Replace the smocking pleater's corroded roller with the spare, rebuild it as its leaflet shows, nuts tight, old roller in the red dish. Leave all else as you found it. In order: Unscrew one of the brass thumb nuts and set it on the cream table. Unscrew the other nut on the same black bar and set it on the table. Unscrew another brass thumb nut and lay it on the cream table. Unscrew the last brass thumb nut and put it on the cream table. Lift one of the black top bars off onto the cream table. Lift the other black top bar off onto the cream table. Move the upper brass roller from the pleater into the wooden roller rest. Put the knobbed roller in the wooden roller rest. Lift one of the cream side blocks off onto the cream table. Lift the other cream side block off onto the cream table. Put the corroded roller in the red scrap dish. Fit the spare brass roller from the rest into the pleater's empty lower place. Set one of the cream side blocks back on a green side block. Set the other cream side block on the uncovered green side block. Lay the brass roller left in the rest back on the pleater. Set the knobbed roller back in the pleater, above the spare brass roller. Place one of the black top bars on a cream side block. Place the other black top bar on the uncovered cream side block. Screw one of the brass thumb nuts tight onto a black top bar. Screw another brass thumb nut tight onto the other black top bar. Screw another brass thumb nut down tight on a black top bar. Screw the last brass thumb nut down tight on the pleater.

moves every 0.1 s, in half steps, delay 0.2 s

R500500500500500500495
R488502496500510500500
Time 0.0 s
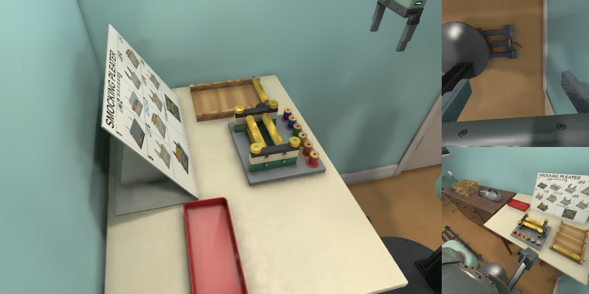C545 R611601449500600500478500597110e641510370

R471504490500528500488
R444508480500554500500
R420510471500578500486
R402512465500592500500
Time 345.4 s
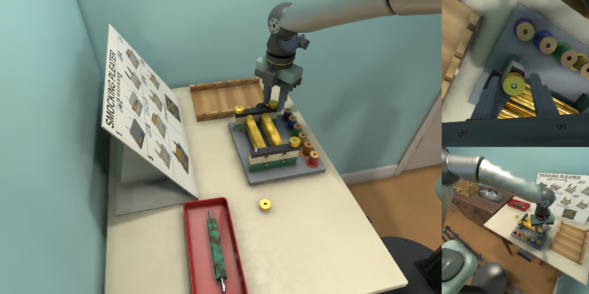C545 R534630417500600500574500433035e591536357

R494452462500432500500
R490470429500414500500
R487490403502408499500
R485500393502406499500e524480467
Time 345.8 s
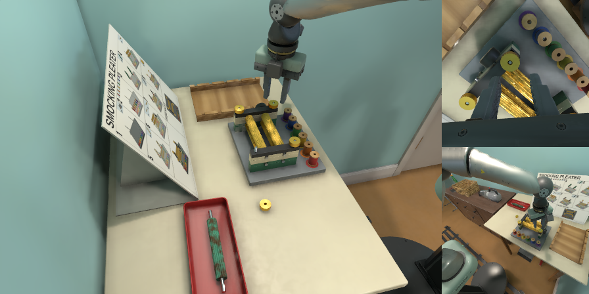C545 R532623406500600500598500479035e598530356

R485500393500406500500
R485500393499406498500
R483502394499406498500
R485508397500406500500
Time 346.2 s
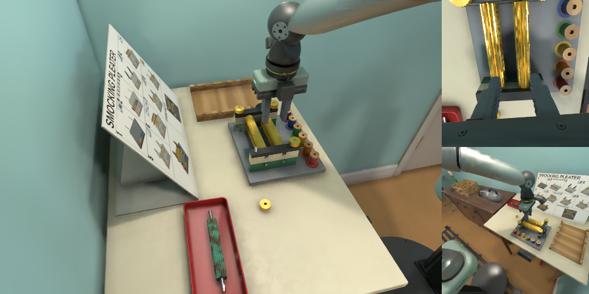C545 R529622385500600500591500541035e603526349

R486516402500406500500
R486530410500406500500
R487548419500408500500
R491560433498414501500
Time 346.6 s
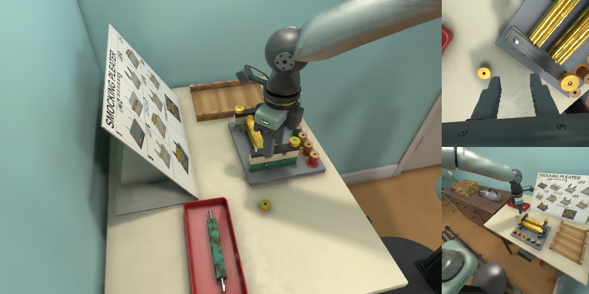C545 R526626363500600501541499591035e604525346

R493564446497422499500
R495552464500442500500
R496534477500462500500
R498516489500482500500
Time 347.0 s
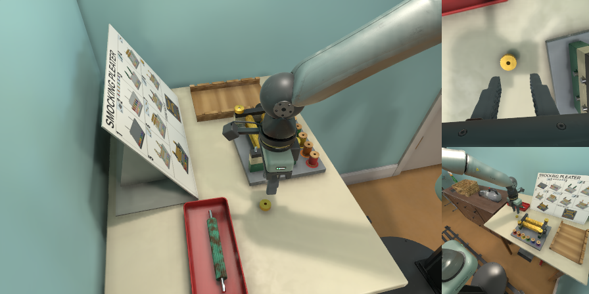C545 R524640350500600500482500598035e599530346

hold
hold
hold
hold
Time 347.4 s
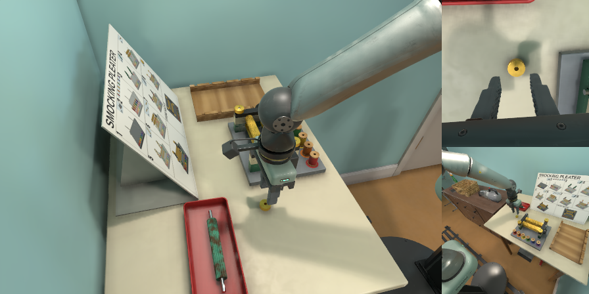C545 R524641350500600500477500597035e598530346

hold
R500518500
R498536501
R498548501
R498548501
R498538501
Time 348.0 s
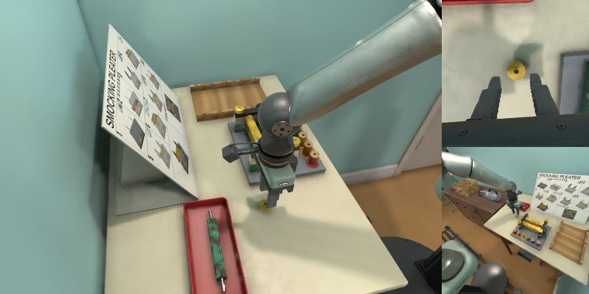C545 R524648350500600500477500597035e595533346

R500524500500502500496
R500510500
R500504500498500501469
hold
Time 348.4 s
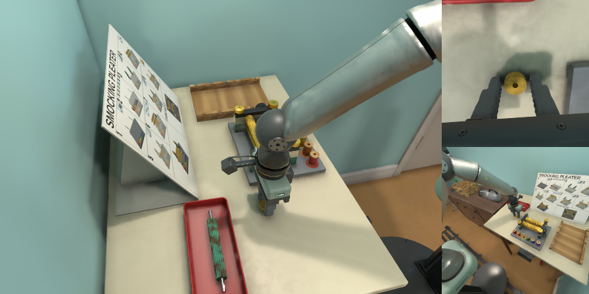C545 R524654350500600500478500598031e592536345

R500500500
hold
hold
R500478500
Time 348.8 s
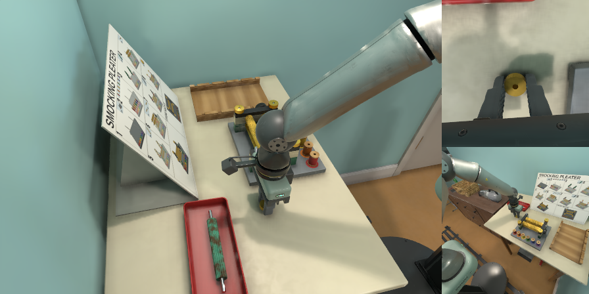C545 R524654350500600499478500598024e592536346

R500458500500494500500
R499448503500462500500
R498452508502428499500
R497450514500410500500
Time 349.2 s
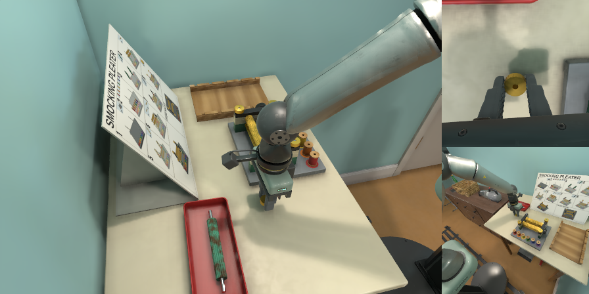C545 R524646350500600500466500594024e595533347

R497450518500404500500
R495450524500402500500e517484532
R495452526500400500500
R495454526500400500500
